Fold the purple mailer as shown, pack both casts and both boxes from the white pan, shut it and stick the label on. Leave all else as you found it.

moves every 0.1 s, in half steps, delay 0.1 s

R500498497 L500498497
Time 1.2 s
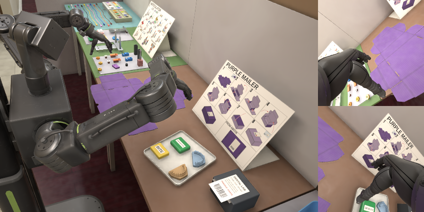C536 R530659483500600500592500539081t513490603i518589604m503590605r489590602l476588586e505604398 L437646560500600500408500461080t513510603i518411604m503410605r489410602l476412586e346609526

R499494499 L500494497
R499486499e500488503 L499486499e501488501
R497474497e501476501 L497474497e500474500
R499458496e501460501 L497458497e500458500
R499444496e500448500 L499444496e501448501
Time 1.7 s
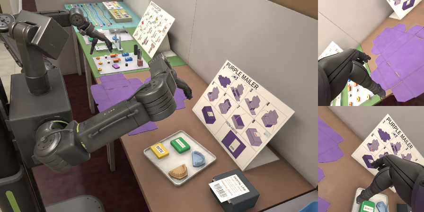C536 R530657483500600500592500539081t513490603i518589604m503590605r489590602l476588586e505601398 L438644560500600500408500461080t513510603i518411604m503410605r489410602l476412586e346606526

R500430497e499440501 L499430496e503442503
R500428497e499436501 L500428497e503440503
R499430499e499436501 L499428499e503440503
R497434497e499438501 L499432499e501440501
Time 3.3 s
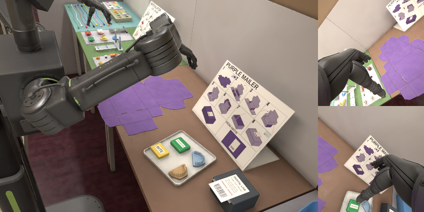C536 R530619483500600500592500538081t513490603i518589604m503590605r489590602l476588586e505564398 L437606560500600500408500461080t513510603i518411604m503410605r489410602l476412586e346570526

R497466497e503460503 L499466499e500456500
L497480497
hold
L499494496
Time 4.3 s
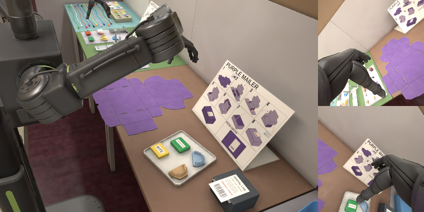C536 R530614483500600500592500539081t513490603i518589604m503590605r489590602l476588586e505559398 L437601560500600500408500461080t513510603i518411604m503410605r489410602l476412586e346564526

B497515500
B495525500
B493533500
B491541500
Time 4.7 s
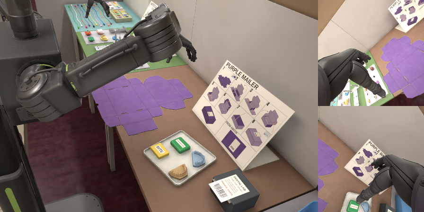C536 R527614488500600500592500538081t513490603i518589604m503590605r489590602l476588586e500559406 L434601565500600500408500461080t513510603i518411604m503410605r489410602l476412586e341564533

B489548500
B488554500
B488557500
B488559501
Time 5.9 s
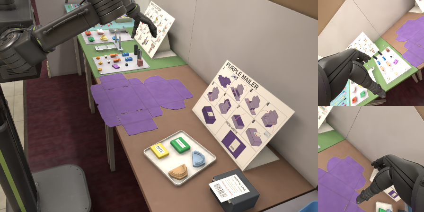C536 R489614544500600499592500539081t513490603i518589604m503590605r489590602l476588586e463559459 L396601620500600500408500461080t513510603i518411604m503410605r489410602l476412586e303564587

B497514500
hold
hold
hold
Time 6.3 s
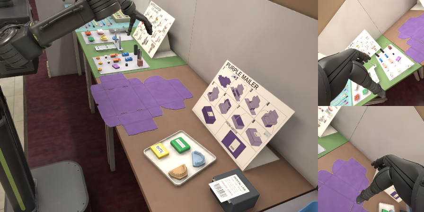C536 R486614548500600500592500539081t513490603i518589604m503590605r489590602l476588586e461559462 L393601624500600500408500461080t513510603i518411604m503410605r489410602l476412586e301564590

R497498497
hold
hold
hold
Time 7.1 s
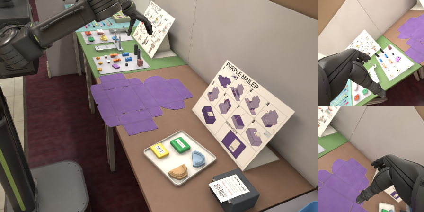C536 R486614547500600500592500539081t513490603i518589604m503590605r489590602l476588586e461559462 L393601623500600500408500461080t513510603i518411604m503410605r489410602l476412586e301564590

hold
hold
L504502499501502501500
L514512500503506503500
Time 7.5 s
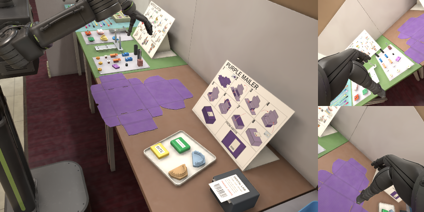C536 R486614548500600500592500539081t513490603i518589604m503590605r489590602l476588586e461559462 L393601624500600500408500461080t513510603i518411604m503410605r489410602l476412586e301564590

L530526505506510506500e529520539
L548542509506516509500e546532559
L568560512508522511500e564550577
L586576511511526511500e580568587
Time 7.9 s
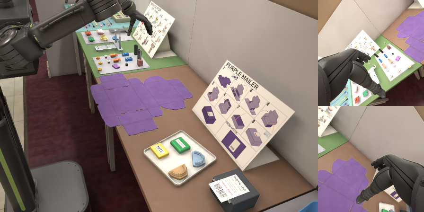C536 R486614547500600500592500539081t513490603i518589604m503590605r489590602l476588586e461559462 L398605625497600502406498467080t513510603i518411604m503410605r489410602l476412586e307568597

L602594507513528510500e598590592
L616610498513530510500
L627624487513530507500
L633638473511528506500
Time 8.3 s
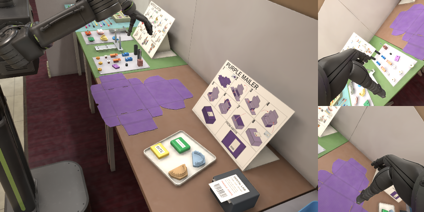C536 R486614548500600500592500539081t513490603i518589604m503590605r489590602l476588586e461559462 L413620627491599508402493481080t513510603i518411604m503410605r489410602l476412586e323583611

L633648459510524502500e634666540
L631654442506518500500e631678514
L622656428504514499500e626680489
L610652415501508499500e615682463
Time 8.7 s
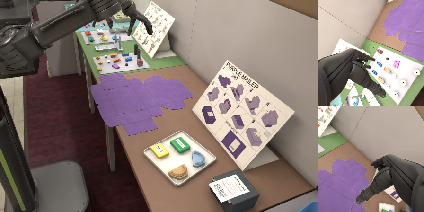C536 R486614548500600500592500539081t513490603i518589604m503590605r489590602l476588586e461559462 L434643622490599514401491493080t513510603i518411604m503410605r489410602l476412586e343609616

L594644405499504499500e602672442
L579632400497500500500e587658426
L563618402497498500500e573638417
L549602410496496501500e559618417
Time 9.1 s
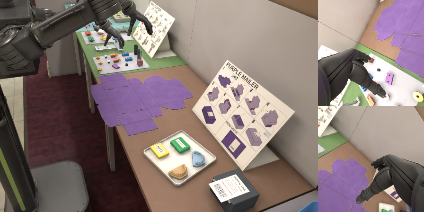C536 R486614548500600500592500539081t513490603i518589604m503590605r489590602l476588586e461559462 L449665608490599513401491496080t513510603i518411604m503410605r489410602l476412586e357634606

L536582420496494501500e545594423
L525562437e533570437
L515540455499496501500e522546454
L506522472499498501500
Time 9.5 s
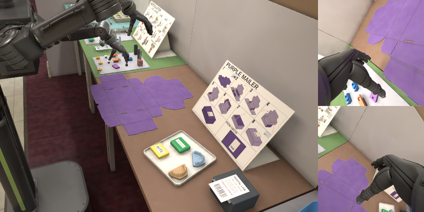C536 R486614547500600500592500539081t513490603i518589604m503590605r489590602l476588586e461559462 L455678596489599510401490493080t513510603i518411604m503410605r489410602l476412586e363646596

hold
hold
hold
hold
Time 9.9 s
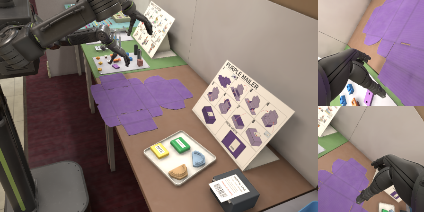C536 R486614548500600500592500539081t513490603i518589604m503590605r489590602l476588586e461559462 L455680594489599510401489493080t513510603i518411604m503410605r489410602l476412586e364648594

hold
hold
hold
L499496496
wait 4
R494502500503500503500
R480514511511502514500
R457532528524504533500
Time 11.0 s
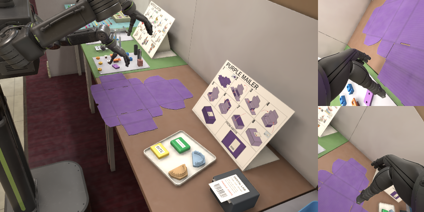C536 R486614548499600500592501539081t513490603i518589604m503590605r489590602l476588586e461559462 L455680594489599510401489493080t513510603i518411604m503410605r489410602l476412586e364648594

R426550547540508558500e523550497
R397558567557514584500e530570493
R370548582572526614500e535592488
R358522592583540642500e538616482
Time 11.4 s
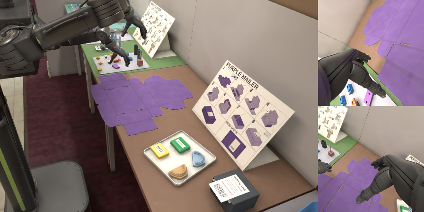C536 R473621556470593522591521537081t513490603i518589604m503590605r489590602l476588586e465568462 L455680594489599510401489493080t513510603i518411604m503410605r489410602l476412586e364648594

R366486592589558671500e537642475
R403448584588576699500e530664468
R468420562585592724500e519676456
R552420530579606747500
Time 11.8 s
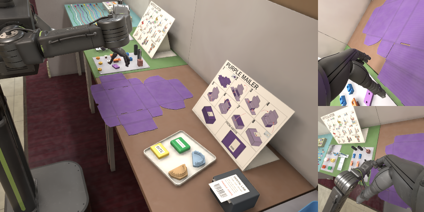C536 R452618573429521568556574536081t513490603i518589604m503590605r489590602l476588586e470590458 L455680594489599510401489493080t513510603i518411604m503410605r489410602l476412586e364648594

R640454486572616762500
R711522433566624774500
R750612376563632777500
R752702318561640774500e429678410
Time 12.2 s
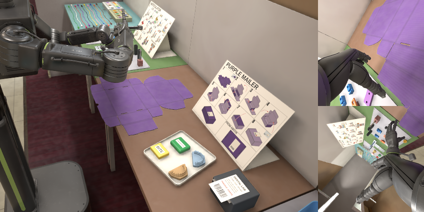C536 R474608572518441579468572561081t513490603i518589604m503590605r489590602l476588586e467618447 L455680594489599510401489493080t513510603i518411604m503410605r489410602l476412586e364648594

R719766266561648765500e416654406
R660788232558650745500e415624404
R596766224551646718500e420592410
R538718242543634687500e432564419
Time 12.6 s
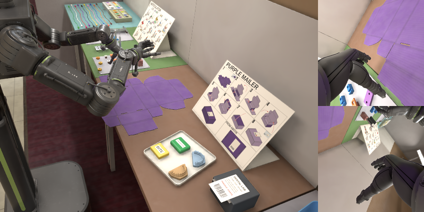C536 R511647537596523516484496599081t513490603i518589604m503590605r489590602l476588586e455639432 L455680594489599510401489493080t513510603i518411604m503410605r489410602l476412586e364648594

R498662275535616659500e444542429
R471612313528596632500e455528440
R459574350524578608500e464518449
R456544384520560587500e472510457
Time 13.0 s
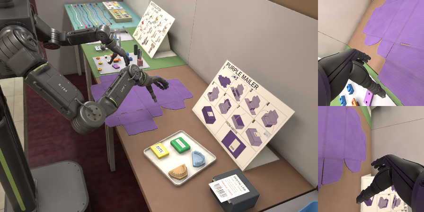C536 R511675502543588482551493586081t513490603i518589604m503590605r489590602l476588586e447645422 L455680594489599510401489493080t513510603i518411604m503410605r489410602l476412586e364648594

R460524413516546568500e479506467
R468512439511532548500
R478504463507520530500
hold
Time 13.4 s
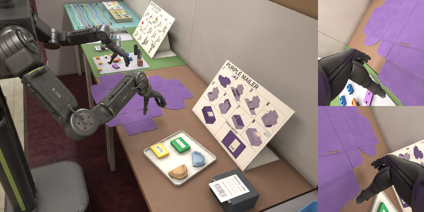C536 R504680488505599484570508571081t513490603i518589604m503590605r489590602l476588586e444645417 L455680594489599510401489493080t513510603i518411604m503410605r489410602l476412586e364648594

R493500493501504507500
R497498497
hold
hold
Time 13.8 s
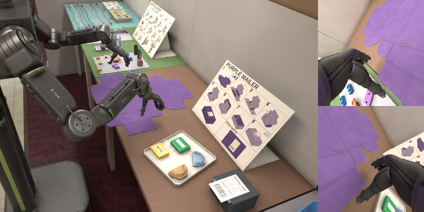C536 R503680487500599485572511569081t513490603i518589604m503590605r489590602l476588586e444645417 L455680594489599510401489493080t513510603i518411604m503410605r489410602l476412586e364648594

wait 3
R497498500
hold
hold
R497532497 L499532499e494494506
R497564497 L497566497e491498503
R496588496 L497588497
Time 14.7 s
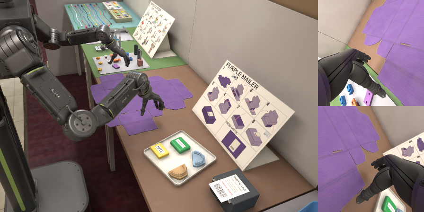C536 R503682487500599485571511569081t513490603i518589604m503590605r489590602l476588586e443646417 L455682594489599510401489493080t513510603i518411604m503410605r489410602l476412586e363647595

R497588497 L497588497
R497574497 L497574497
R497556497 L497556497
R497534497 L499534499
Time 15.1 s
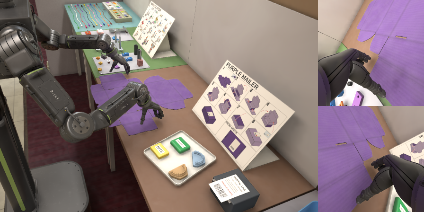C536 R503695487499599485571511569081t513490603i518589604m503590605r489590602l476588586e440649418 L455695593488599509401489493080t513510603i518411604m503410605r489410602l476412586e362650593

hold
hold
hold
hold
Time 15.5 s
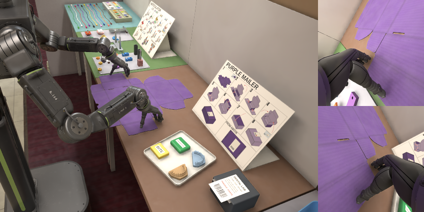C536 R503697486501599486572509569081t513490603i518589604m503590605r489590602l476588586e439650418 L455697593490599510401491493080t513510603i518411604m503411605r489410602l476412586e362650592

R490504496 L490504496
R480502491 L479500490
R469500486m501499501 L466500485
R456500481m502497502 L455500480
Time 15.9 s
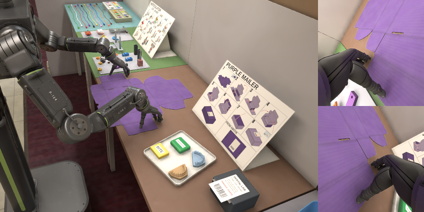C536 R501697486501599486572509569081t513490603i518589604m502593604r489590602l476588586e438650416 L453697592490599510401491493080t513510603i518411604m502407604r489410602l476412586e360650592

R437500470m502495502 L432500471m502503502
R421500462m502494502 L416500462m502504502
R421502462497498503500 L417500461500498503500
R434502470m501494501 L432500468m501506501
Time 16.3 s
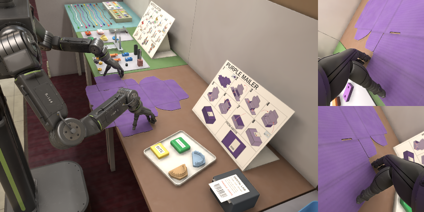C536 R491697481501599486572509569081t513490603i518590604m504591605r489590602l476588586e433650409 L443697588490599510401491493080t513510603i518410604m504408605r489410602l476412586e350650593

R458502480 L456502481
Rm500495501 L476502490m500505501
hold
Lm500504501
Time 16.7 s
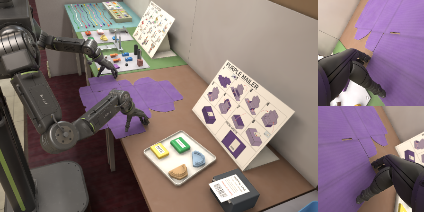C536 R486697479501599486571510570081t513490603i518590604m504590605r489590602l476588586e430649405 L438697585490599510401490492080t513510603i518410604m504410605r489410602l476412586e346649593

hold
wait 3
R493482501504484501500t500503501i500496501m500494500r500496500l500497502 L502476487496516499500
R491464506507470501500t500509501i500491501m500490500r500491500l500493504 L503452472493530496500i500501501m500505501
R494448508513458499500t500511501i500488501m500489500r500488500l500491504 L506448441490542493500m500502500
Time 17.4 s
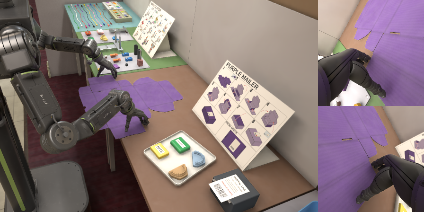C536 R486696479501599486569510572081t513491604i518587605m504586606r490588602l476587587e431648404 L438696585490599509401490495080t513510603i518411604m504413606r489410602l476412586e345648595

R498446513518456496500t500512500i500489500m500490499r500489500l501491504 L507460412490546493500m500498499
R508458514527460493500t500509501i500496501m500498500r500494500l501496502 L504478390489548491500i500498499m500497499
R517472520535466493500t500501500i500499500m500499500r500499500l500497501 L504488378490550490500m500497499
R528484523543470492500t500505500i500498500m500498500r500498500 L501492373489550489500
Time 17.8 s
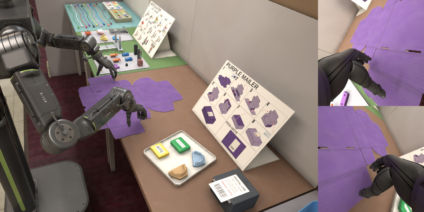C536 R486689482505600497551500586060t513504605i518576606m504577605r490576602l477578591e433642399 L439690572496600506402495520080t513511603i518414605m504412605r489410602l476412586e347647595

R532490524544472491500t501519498i500489499m500493499 L499496373489550489500i500497499
R534492523545474489500t500500499i500500499m500498500 L499494373487548490500
R534494523545474489500t500496500i500501500 L497496374489548491500
R534496520545476489500 L496494375489548491500
